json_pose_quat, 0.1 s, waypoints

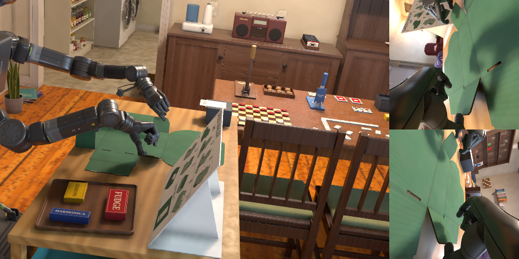R 754 -204 45, 59 -10 -80, 34 93 14, 36, tips 15 11 110, 15 81 111, 6 43 75, -10 41 66, -21 39 59. L 755 110 44, 59 9 -81, -33 93 -14, 36, tips 15 -11 110, 15 -80 110, 6 -44 74, -10 -40 66, -21 -39 60. Base. Camera 925 -1757 779, -2 93 -38, 99 7 12
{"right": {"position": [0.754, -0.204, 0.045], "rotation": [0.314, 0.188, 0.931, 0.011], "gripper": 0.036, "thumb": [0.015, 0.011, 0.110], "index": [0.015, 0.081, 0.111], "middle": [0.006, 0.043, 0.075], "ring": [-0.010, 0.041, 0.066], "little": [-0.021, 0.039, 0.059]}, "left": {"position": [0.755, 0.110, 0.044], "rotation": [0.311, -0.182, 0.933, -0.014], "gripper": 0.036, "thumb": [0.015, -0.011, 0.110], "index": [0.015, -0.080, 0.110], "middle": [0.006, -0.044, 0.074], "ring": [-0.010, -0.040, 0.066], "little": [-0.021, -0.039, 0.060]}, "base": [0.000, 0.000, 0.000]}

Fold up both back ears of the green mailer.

{"right": {"position": [0.751, -0.174, 0.070], "rotation": [0.324, 0.228, 0.909, 0.130], "gripper": 0.030, "thumb": [0.019, 0.017, 0.107], "index": [0.016, 0.081, 0.111], "middle": [0.006, 0.044, 0.074], "ring": [-0.010, 0.041, 0.065], "little": [-0.021, 0.039, 0.061]}, "left": {"position": [0.753, 0.080, 0.069], "rotation": [0.326, -0.221, 0.909, -0.134], "gripper": 0.030, "thumb": [0.018, -0.017, 0.108], "index": [0.016, -0.080, 0.111], "middle": [0.006, -0.044, 0.075], "little": [-0.021, -0.039, 0.059]}}
